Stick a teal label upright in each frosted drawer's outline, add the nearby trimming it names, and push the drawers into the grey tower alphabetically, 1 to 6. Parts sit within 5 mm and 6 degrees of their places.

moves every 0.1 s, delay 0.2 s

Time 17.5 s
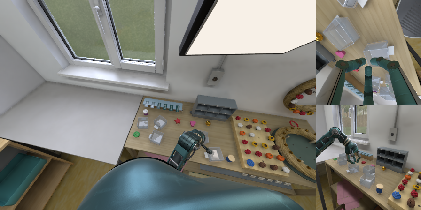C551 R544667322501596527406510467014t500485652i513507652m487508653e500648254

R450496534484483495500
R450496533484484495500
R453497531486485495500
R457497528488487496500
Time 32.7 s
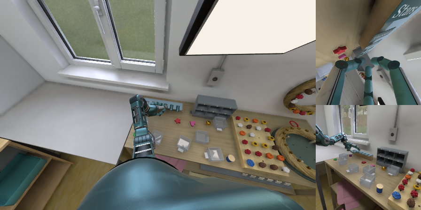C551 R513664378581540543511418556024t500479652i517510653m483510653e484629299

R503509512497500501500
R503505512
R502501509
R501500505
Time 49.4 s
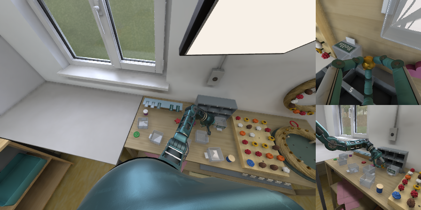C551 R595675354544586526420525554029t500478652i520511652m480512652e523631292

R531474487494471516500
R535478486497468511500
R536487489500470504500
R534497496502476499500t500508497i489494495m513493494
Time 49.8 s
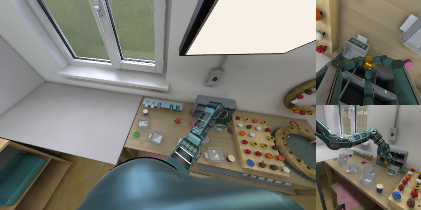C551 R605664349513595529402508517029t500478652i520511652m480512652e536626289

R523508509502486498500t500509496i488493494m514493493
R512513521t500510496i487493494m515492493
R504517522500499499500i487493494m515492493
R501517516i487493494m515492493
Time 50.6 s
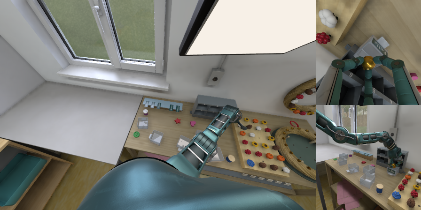C551 R617672357507594533401509494028t500478652i520511652m480511652e547616292

Rm511495496
Ri491495496m511495496
R499499500501500500500
R500498500504500500500
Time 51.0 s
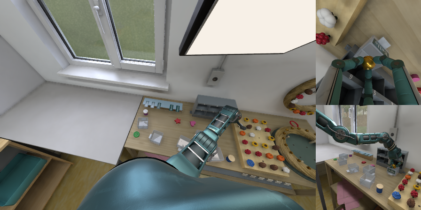C551 R617672357507594533401509495029t500478652i520511652m480511653e547615292

R500498500506500499500
R500497500506500499500m511495495
R499498500504500499500
hold
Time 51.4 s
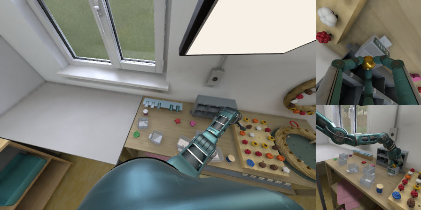C551 R617671358508591540401510495029t500478652i520511652m480511653e545618290

R500500500501500500500
hold
R500500500m511495496
Rt500505498i493497497m508496497
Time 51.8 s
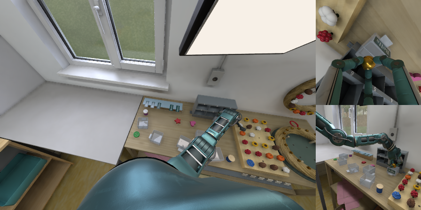C551 R617671358508591542401511496029t500478652i520511652m480511653e545619289

Rt500502499i498499499m503499499
Rt500499500i501500500m499500500
Rt500499500i501501500
Rt500498500i501501500m499501500
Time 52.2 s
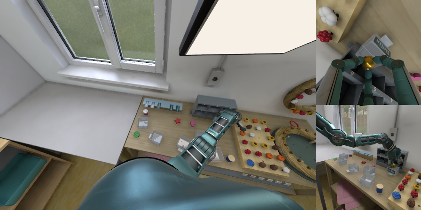C551 R617671358508591542401511495031t500477652i521512652m479512653e545619289

Rt500497500i502501500m498501500
Rt500497500i502501500m498501500
Rm497502499
Rm498501499
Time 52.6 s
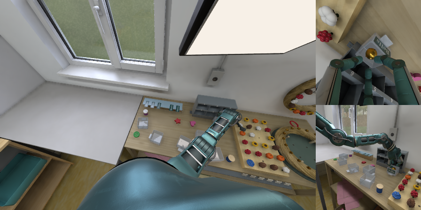C551 R617671358508591542401511495035t500474652i522513652m478513653e545619289

Rt500499500
hold
Ri501500500
hold
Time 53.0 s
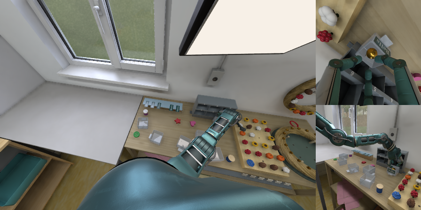C551 R617671358508591542401511495038t500473652i523513652m476514652e545619289

hold
hold
hold
hold
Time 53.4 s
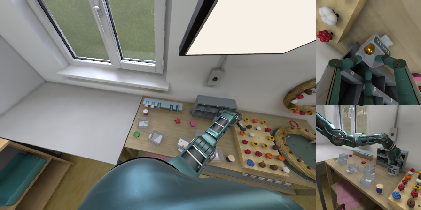C551 R617671358508591542401511495039t500472652i524514652m476514652e545619289

hold
hold
R498493495500501500500t500502500i498499500m501499500
R494487490502502501500t500505500i496498500m504498500
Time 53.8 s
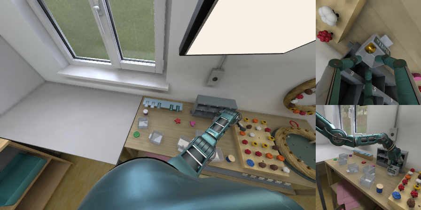C551 R617671358508591542401511495039t500472652i524514652m476514652e545619289

R486486490506507503500
R479490494509512505500t500505500i496498500m504498500
R478501497510514506500t500504500i496498500m504498500
R482512498509512505500m504498500
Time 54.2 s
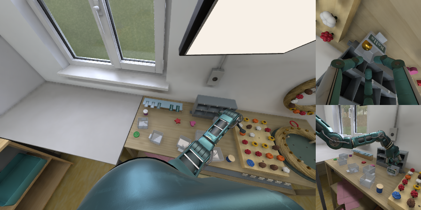C551 R611666355509587548400507506030t500477652i520512652m479512652e540626285

R488516499506508504500t500502499i497498499m503499499
R493513500503504502500t500506498i493496497m507496497
R497507500t500501500i499499500m501500500
Rt500503499i495497498m505497498
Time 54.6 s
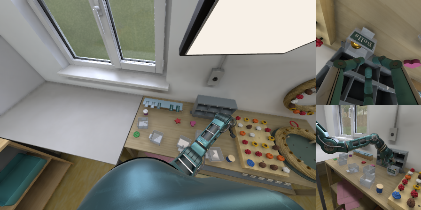C551 R606671354511583555402500519021t500482652i516509652m483510651e534632281

R500500500500500500500t500497502i503502502m498501502
Rt500498501
R500501500
R500508500
R501515500
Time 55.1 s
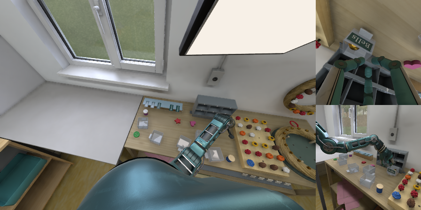C551 R606672354511583555402500520021t500481652i516509652m484509652e534632281

R501517501
R501513503
R500507503
hold
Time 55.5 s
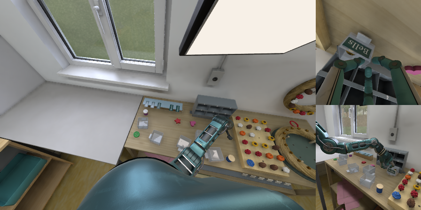C551 R606678355511583555402500520022t500481652i517510653m484509652e534632281

hold
hold
Rt500505500i495497500m504498500
hold
Rt500505500m505497500
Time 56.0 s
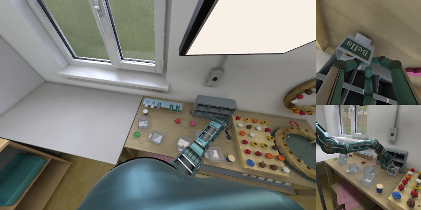C551 R606678355511583555402500520022t500481652i517510653m484509652e534631282

Rt500505500i495497500m505497500
Rt500505500i495497500m505497500
Rt500505500i495497500m505497500
Rt500500499i494497499m505497499
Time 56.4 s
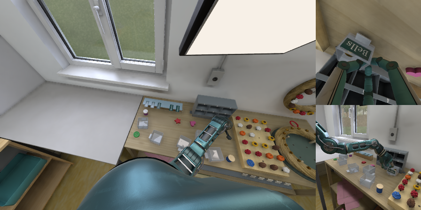C551 R606678355511583555402500520009t500488653i511506653m489506653e534632282

Rt500500499i499499499m506497499
Rt500510495i488493493m512493493
Rt500520489i480488485m520489485
Rt500526484i472484476m526485477
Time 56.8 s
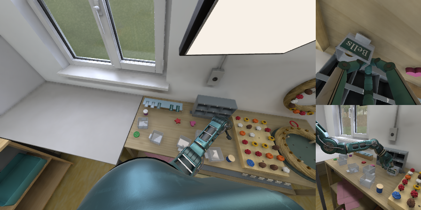C551 R606678355511583555402500520003t500488653i508504653m493504653e534632282

Rt500525485i473484478
R498497498i474485478m524485479
R495491493m526485478
R488484492501500500500
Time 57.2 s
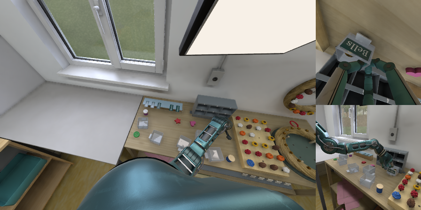C551 R606678355511583555402500520000t500490652i506503651m494503651e534632281

R478478495
R467475499502500500500
R460473503503500499500
R457474505504499499500
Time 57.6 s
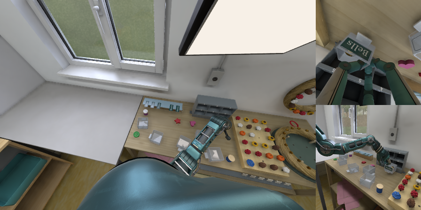C551 R597670352511582556402500520000t500490652i506503651m495503651e528636278

R458475506504499500500
R463477505503500500500
R467479505502500500500
R471483505502499500500
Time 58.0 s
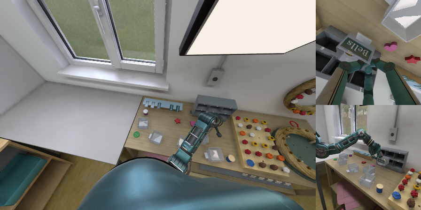C551 R582660354512579560402500519000t500490652i506503651m494503651e521640275

R476485506
R482488506501500500500
R489492507
R494495506
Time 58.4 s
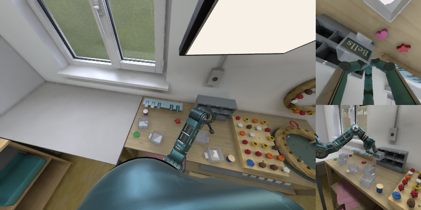C551 R570653356512578562402500519000t500490652i506503651m495503651e516641275

hold
R499499501
hold
hold
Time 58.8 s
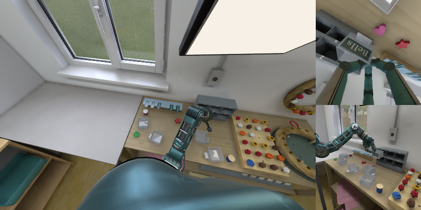C551 R568651358512578562402499519000t500490652i506503651m495503651e515641277

R500500501501500498500
R500502503502500496500
R500502504502500496500
R500501505501500497500
R501500505
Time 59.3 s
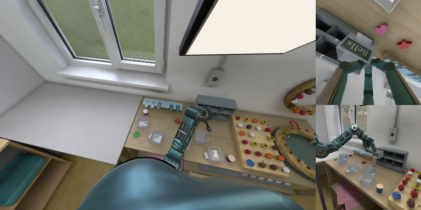C551 R568652359515576564402503519000t500490652i506503651m495503651e514641276

R501500505
R501500505
R501500505
R501500505
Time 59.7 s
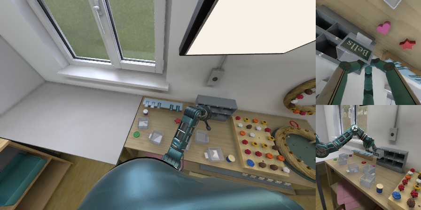C551 R568652362516576564402504519000t500490652i506503651m495503651e514641277

R501499505498500500500
R501498505497500501500
R501498505497500501500
R501498505497500500500
